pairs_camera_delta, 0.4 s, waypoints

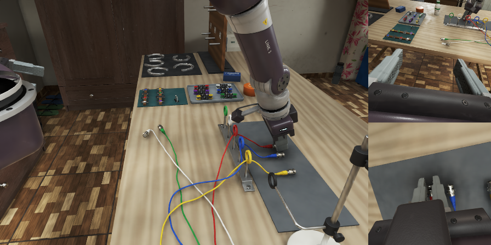R 256 55 684, 35 67 66, 10 67 -73, 13. L -406 -118 699, 92 13 37, 23 59 -78, 94. Camera 423, -1 -86 -51

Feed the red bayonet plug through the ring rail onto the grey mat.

R: position x=+0 y=+0 z=+0 rotation rx=+0.1 ry=-0.1 rz=+0.2 grip=+13 | L: position x=+0 y=+0 z=+0 rotation rx=+0.1 ry=+0.0 rz=+0.0
